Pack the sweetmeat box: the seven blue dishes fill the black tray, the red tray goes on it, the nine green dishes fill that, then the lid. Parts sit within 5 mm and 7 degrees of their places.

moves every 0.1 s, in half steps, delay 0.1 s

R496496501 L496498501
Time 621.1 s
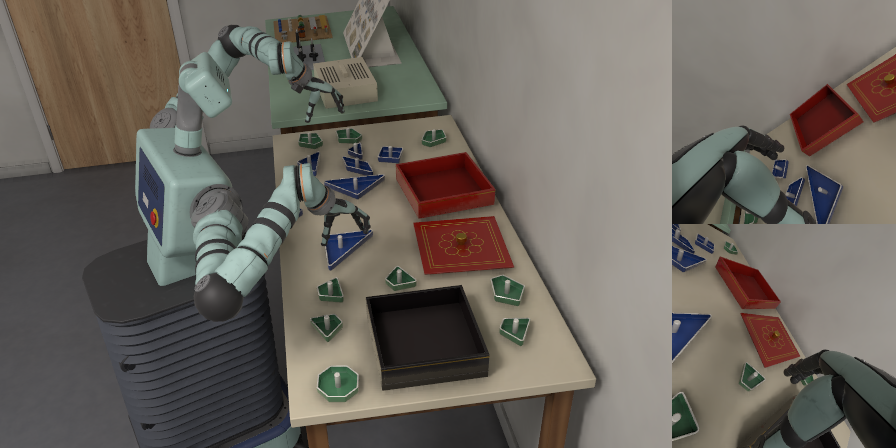C536 R485731556500600499589500546081t513490603i518589604m503590605e426712487 L475706660500600500411500454080t513510603i518411604m503410605e413671711

R498504501 L498506501e495496497
R501520502e501514504 L501522502e490496495
R501536502498500501500e496524507 L503538503498500501500e490506495
R501544502e492534509 L501544504e490516495
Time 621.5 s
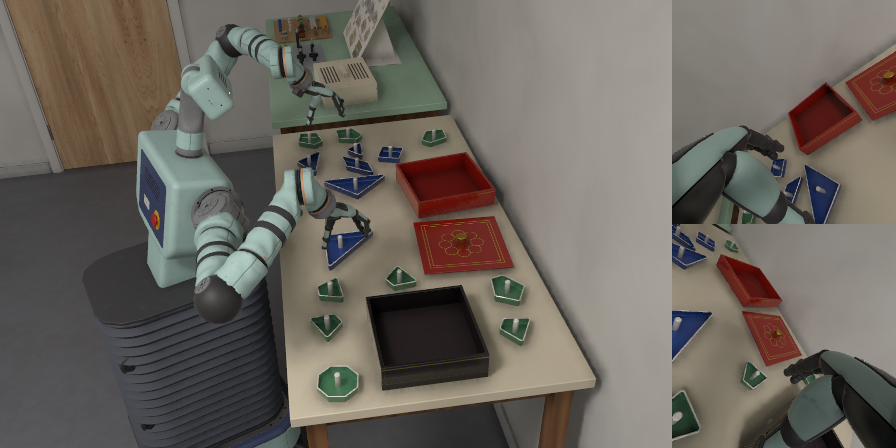C536 R486734556500600499589501546081t513490603i518589604m503590605e426714487 L476710660500600500411500454080t513510603i518411604m503410605e412670711

R499540502500500500500e488538510 L497538503500500500500e492520494
R496524499e482528509 L494522500e491516492
R491504498501500498500e479504508 L489502497501500498500e486502489
R491494498e487492504 L489490497e490492493
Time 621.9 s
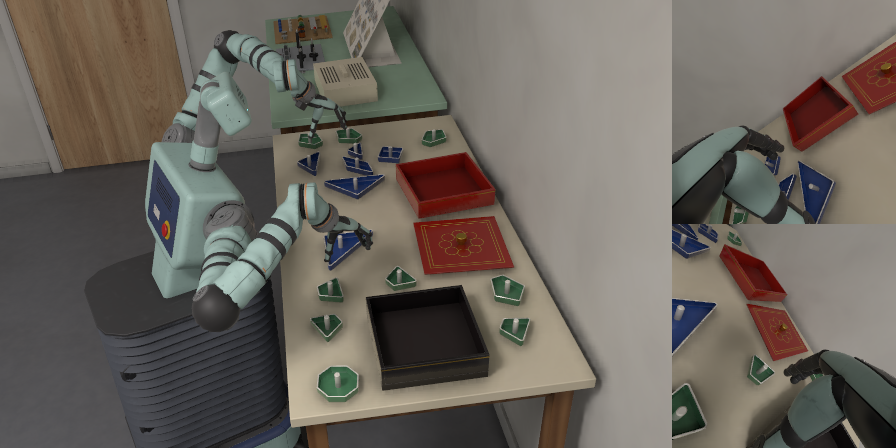C536 R486743556499600499589501546081t513490603i518589604m503590605e423721489 L476719660499600500411499454080t513510603i518411604m503410605e410674710

hold
hold
hold
L499502519500502500500t500499500i500501500m500502500
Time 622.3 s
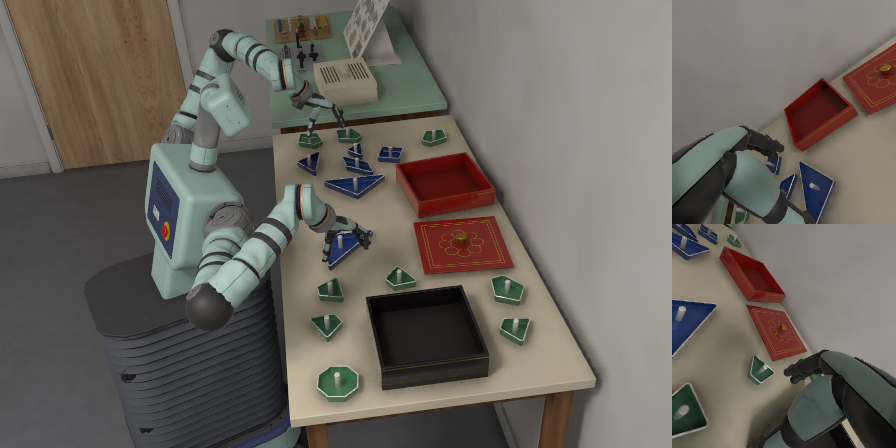C536 R485742555500600499589500546081t513490603i518589604m503590605e420720489 L475717660500600500411500454080t513510603i518411604m503410605e408672709

L494502537500506500500t500493501i500507501m500507500
L495506562500510500500t500489501i500512501m500512500
L499514582500512500500t500485501i500514501m500512500
L502520593500512500500t500487500i500512500m500512500
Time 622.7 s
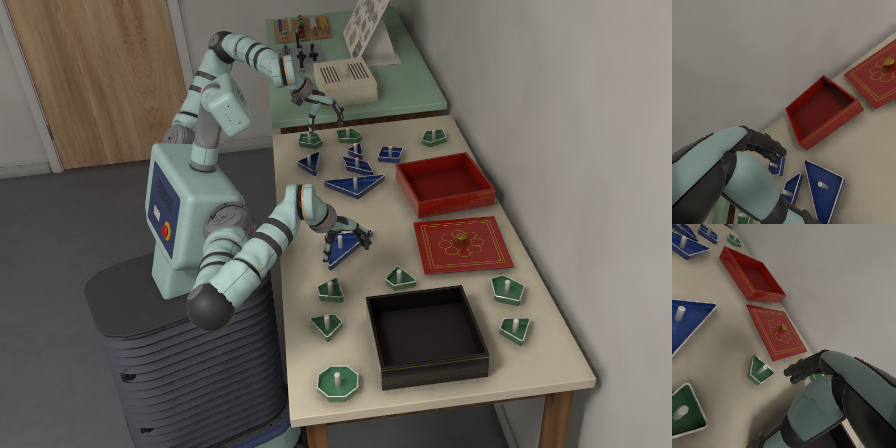C536 R485742556500600499589500546081t513490603i518589604m503590605e420720489 L475719670500600500409500459069t513502604i518421605m503419605e405676716

L501522598500512500500t500488500i500511500m500512500
L496522599500512500500t500488500i500511500m500512500
L487524598500512500500t500488500i500512500m500512500
L478526596500512500500t500492500i500508500
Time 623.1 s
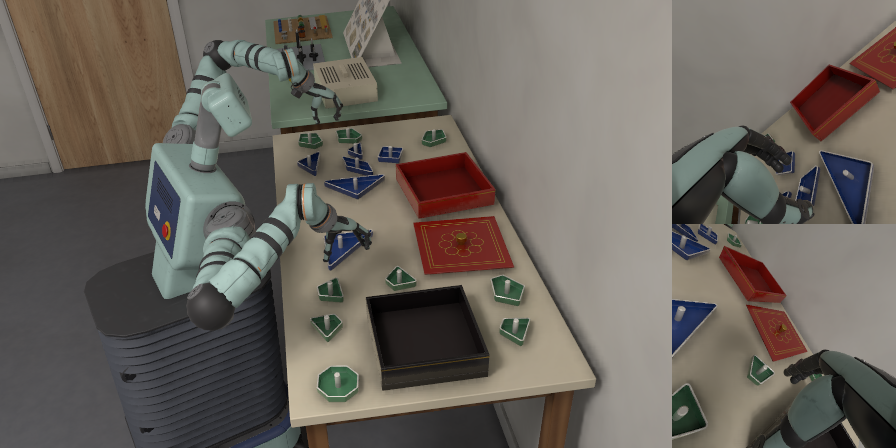C536 R485742556500600499589500546081t513490603i518589604m503590605e420720489 L475724689500600500406500467043t513489605i518433606m503432605e397687731

L469524594500512500500t501490498i500507498m500504499
L462526590500512500500t500500499i500503500m500502500
L455526588502510499500t500499500i500501500
L447526584502510501500t501487497i500510498m500505499
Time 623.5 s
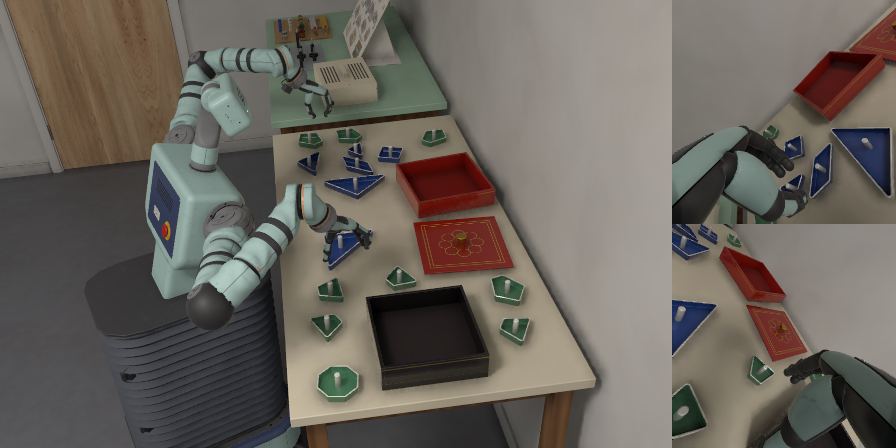C536 R485742556500600499589500546081t513490603i518589604m503590605e420720489 L468731712500600499403500477025t513479604i518443605m504440605e381698740

L441526577501512502500t500501501i500501500m500502500
L433528571501512502500t500498500i500502500m500502500
L428528569500512500500t499505501i500495501
L427528565500514500500
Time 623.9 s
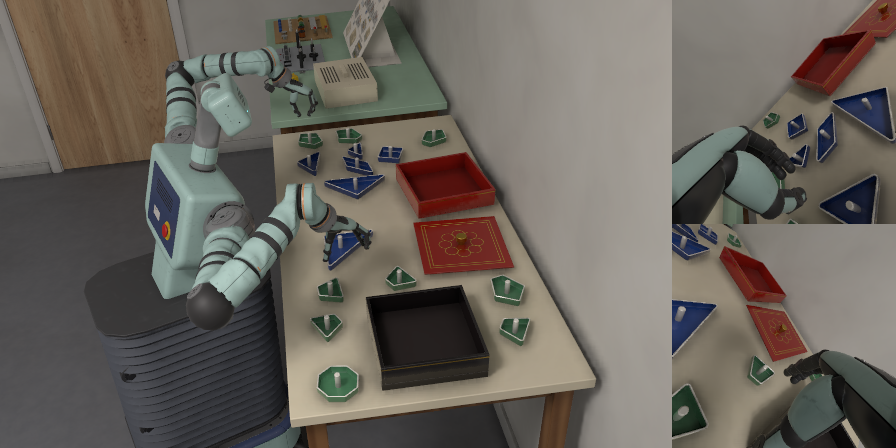C536 R485742556500600499589500546081t513490603i518589604m503590605e420720489 L456737727500600500401500484018t513476604i518446605m504443605e362706743

L429530564501514502500
L435532571501514502500
L443532577501514502500
L451532583501514502500
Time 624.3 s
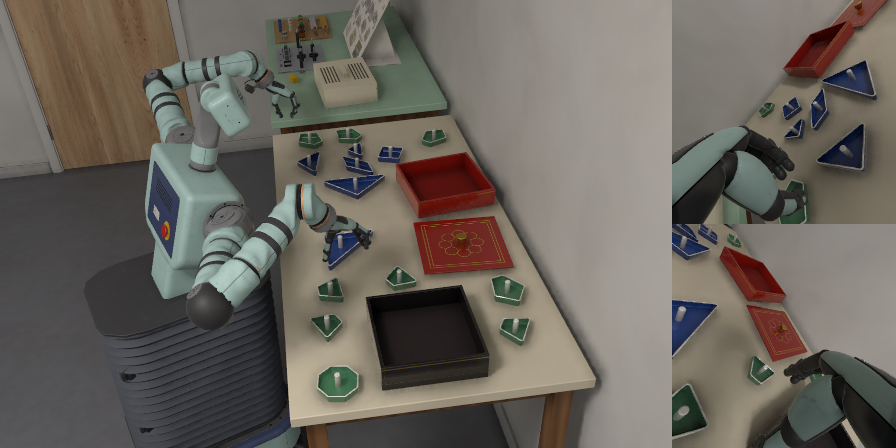C536 R485742556500600499589500546081t513490603i518589604m503590605e420720489 L439745744500600500400500496021t513478604i518443605m504444605e345709739

L458532585500514500500
L465532579502512499500
L470530567502510501500e504510505
L475522551501508502500
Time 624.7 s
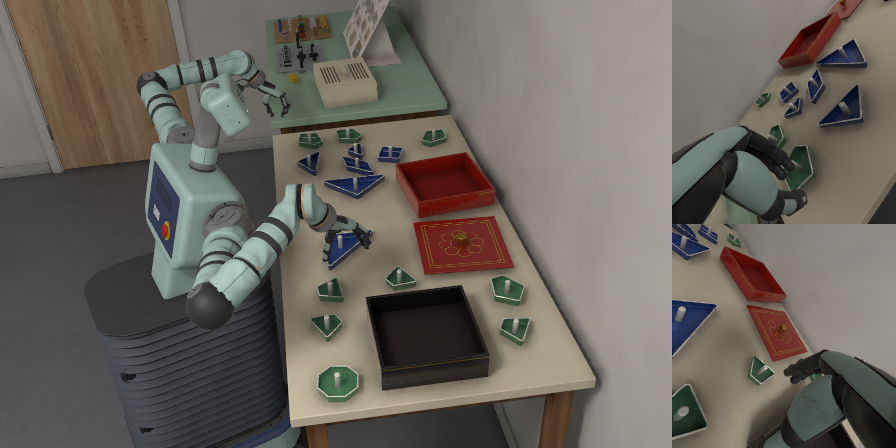C536 R485742556500600499589500546081t513490603i518589604m503590605e421720489 L431752760500600499400500505022t513478604i518443605m504444605e340711737

L485514534502506499500
L490508517
hold
L498496499501500502500
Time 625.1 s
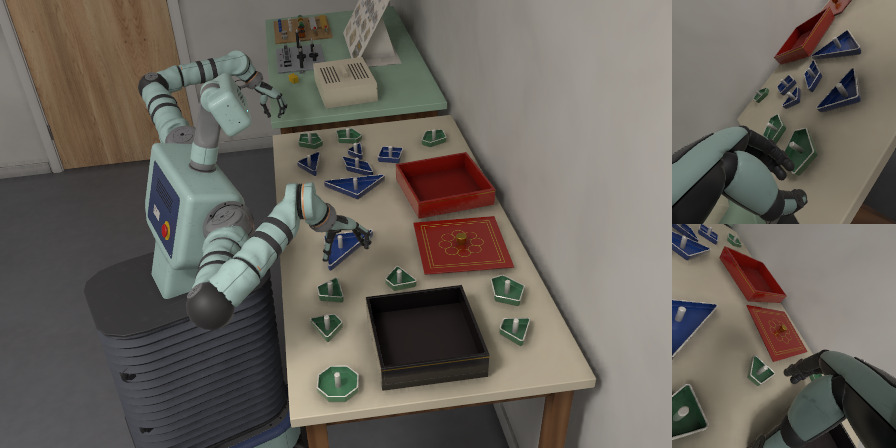C536 R485742556500600499589500546081t513490603i518589604m503590605e421720489 L427756769500600500401500510022t513478604i518443605m504444605e341712737

L499496498
hold
hold
hold
L497494497
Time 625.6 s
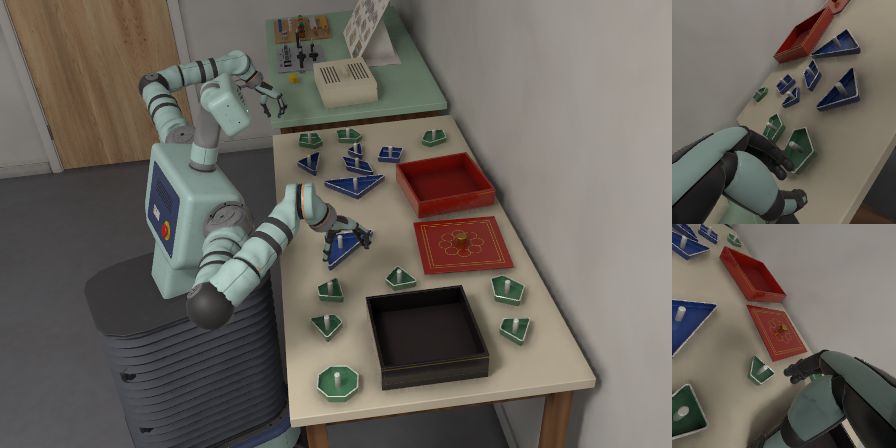C536 R485742556500600499589500546081t513490603i518589604m503590605e421720489 L427756769499600500401499510022t513478604i518443605m504444605e341712738

hold
hold
L499496498
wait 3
R499498502502498501500
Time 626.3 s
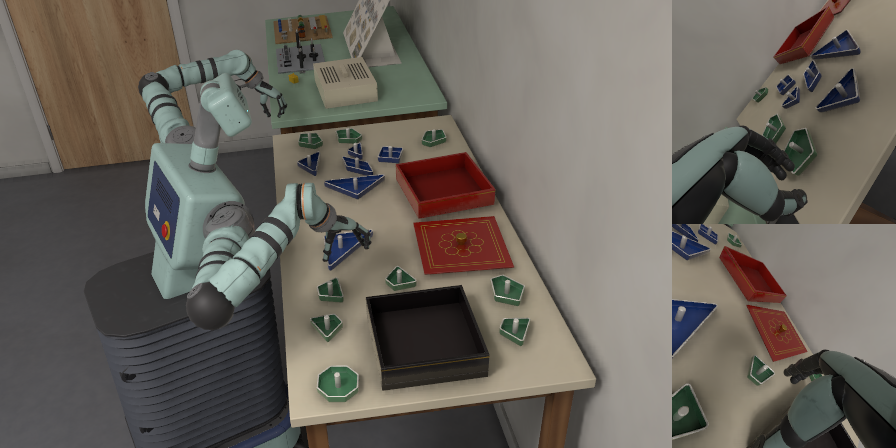C536 R485742556500600499589500546081t513490603i518589604m503590605e421720489 L427756768499600500401499510022t513478604i518443605m504444605e341712738

R499498511506494500500
R502498520511490501500
R504500528515488502500e529520498
R504500536519484501500e532528497
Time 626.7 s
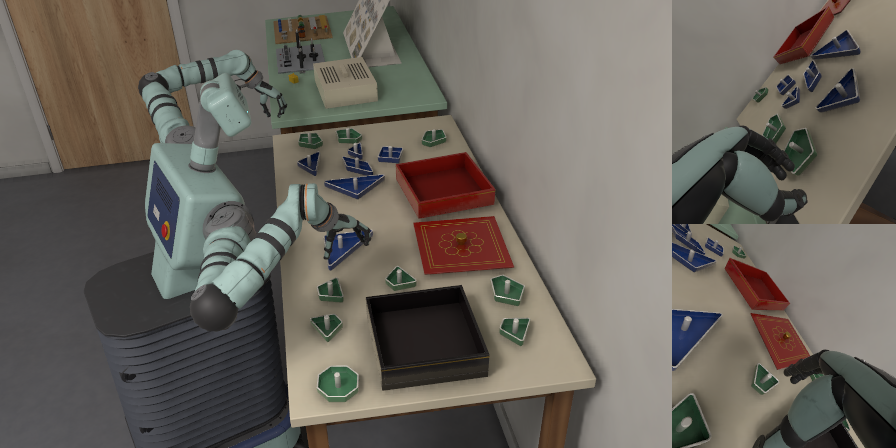C536 R486742560499600505586498551081t513490603i518589604m503590605e422721489 L427756768500600500401500510022t513478604i518443605m504444605e341712738

R503496545523478500500e537530500
R502492551527476500500e542530502
R503488560529474500500e549530504
R503484566531472499500e557530509
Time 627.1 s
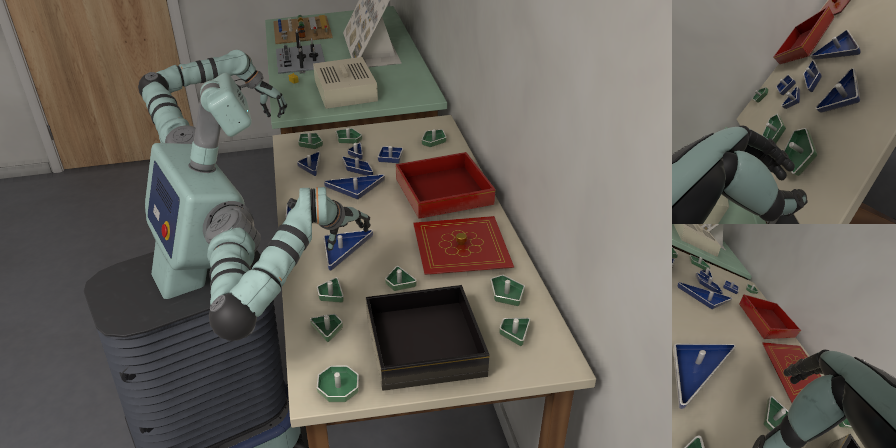C536 R486742571496597522577489563081t513490603i518589604m503590605e430727489 L427755768500600500401500510022t513478604i518443605m504444605e341712738

R500478573533468499500e564528513
R497470576532468497500e567522516
R496464578534468494500e571520521
R494460579534468494500e572514525
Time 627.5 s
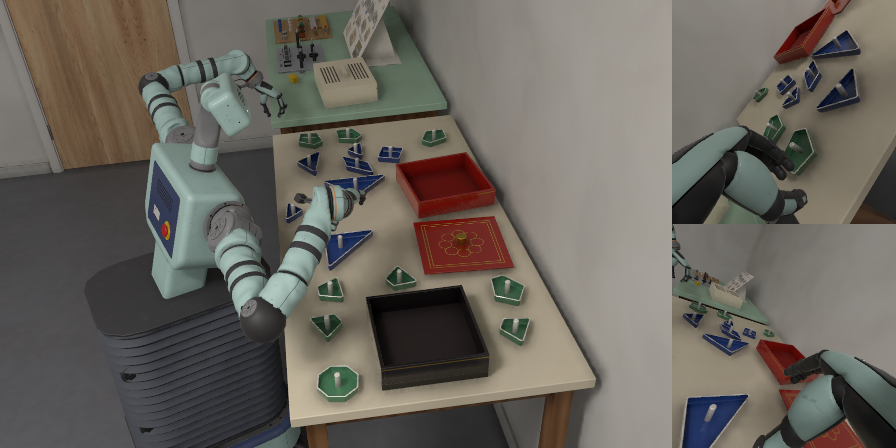C536 R486736588489590543560472575081t513490603i518589604m503590605e444733492 L427755768499600500401499510022t513478604i518443605m504444605e341712737

R494454579533470492500e571502529
R494450579533472491500e570492534
R497446574531476491500e564480535
R499442569528480490500e559470537
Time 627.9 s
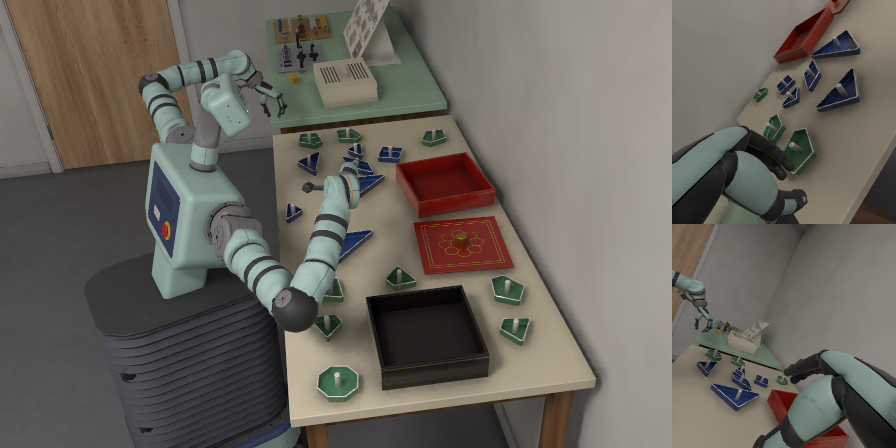C536 R485728605482580557542453578081t513490603i518589604m503590605e459733498 L427756768499600500401499510022t513478604i518443605m504444605e341712737

R501442562525486484500e550464537
R502448551519490478500e538462531
R502460537508490469500e529460529
R500476521492490459500e524466526
